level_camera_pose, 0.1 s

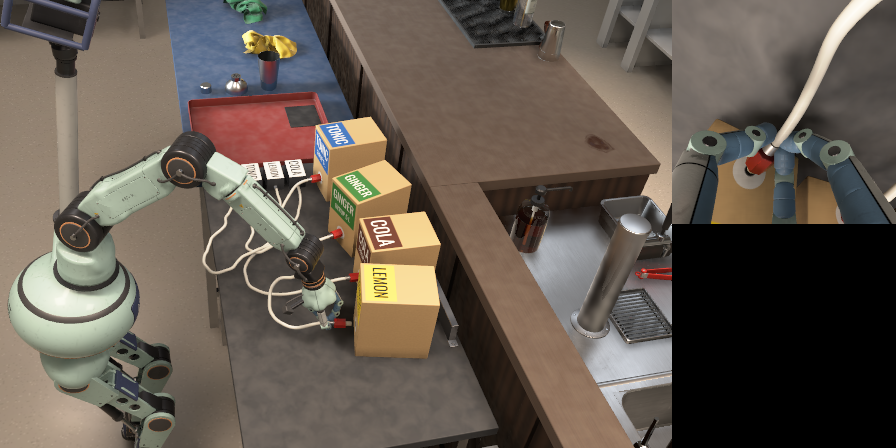R 73 1449 1243, 27 96 1, -4 0 100, 3, tips 0 -16 145, 1 3 145, -8 5 141. Base. Camera 1504, 4 67 75, 100 -7 0
R518862561527596501496500600003t500500500i500500500m500500500 B500500500

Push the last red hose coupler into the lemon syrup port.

R520863561527596501495500600041t500534475i464477455m532481469
